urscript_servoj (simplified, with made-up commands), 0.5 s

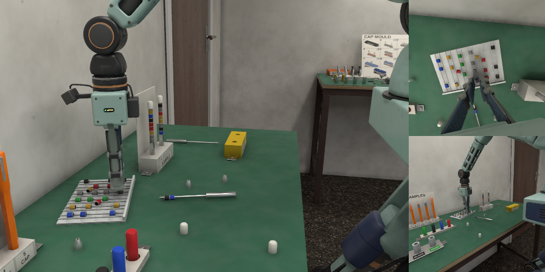R joints -3 53 5 83 -6 44 -9, 602 59 39, 0 0 -100, 32 -95 0, 14. Torso joints 345. Base. Camera 298 717 340, 18 -94 -29, -98 -18 0
servoj([-0.0516, 0.9288, 0.0812, 1.4510, -0.0977, 0.7662, -0.1526])
rq_move(229)
set_torso([0.345])
set_base([0.000, 0.000, 0.0000])

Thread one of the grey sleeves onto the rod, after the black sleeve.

servoj([-0.0633, 0.9455, 0.0663, 1.4512, -0.0844, 0.7446, -0.1069])
set_base([0.000, 0.000, -0.0002])
